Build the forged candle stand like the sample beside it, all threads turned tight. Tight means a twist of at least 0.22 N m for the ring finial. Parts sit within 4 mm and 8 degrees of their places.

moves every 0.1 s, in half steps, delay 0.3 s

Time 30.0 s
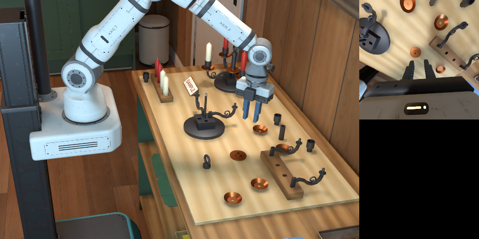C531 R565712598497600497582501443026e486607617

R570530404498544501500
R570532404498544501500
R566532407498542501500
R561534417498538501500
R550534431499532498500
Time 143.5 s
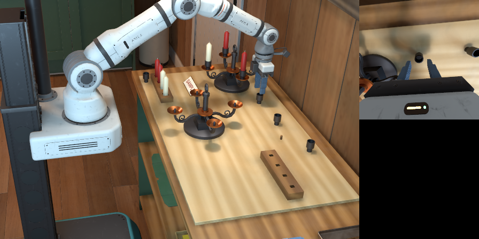C531 R585734692500600499524500403043e506637661

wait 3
R502508499
R504518501
R504530501
R502534499
R500530500
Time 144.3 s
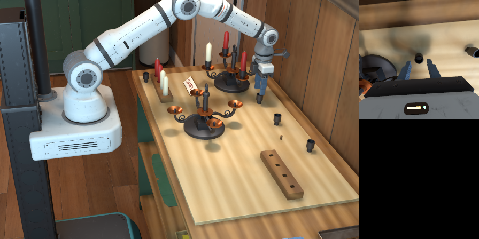C531 R586735691500600500524500403043e507638661

R500522500500500500477
R498512501
hold
hold
R500500500
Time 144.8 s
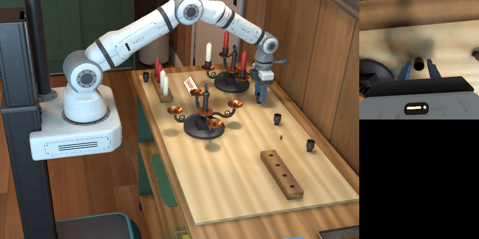C531 R586742692500600499524500403043e509642662

hold
hold
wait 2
R500480500
R500456500
R500426500
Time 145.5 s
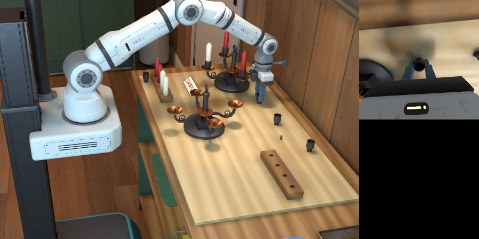C531 R586743692500600499524500403026e509642662

R500406500
R497404497
R493412490
R480428466
R461444439
